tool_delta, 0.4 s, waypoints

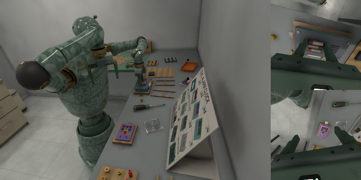R -190 323 676, -1 100 1, 96 1 27, 110. L -25 539 1008, 0 100 0, 24 0 97, 52. Base. Camera 1404, -6 51 86, 99 12 0

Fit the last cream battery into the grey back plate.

R500500500 L500500494500500500507 B500500500
